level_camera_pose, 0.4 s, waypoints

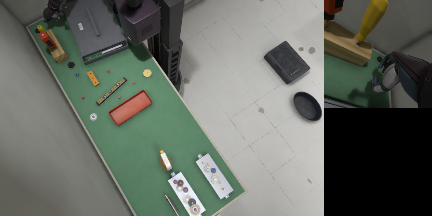R -665 1303 879, 1 100 0, -97 1 -25, 16, tips 14 19 90, 14 59 90, 5 36 61, -8 34 54, -18 33 49. Base. Camera 2234, 0 97 25, 100 0 0
R334826470501600500403501475016t500500500i500500500m500500500r500500500l500500500 B500500500

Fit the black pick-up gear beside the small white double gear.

R301833468500600500405500468025t500494500i499507502m500500502r500499501l500500501
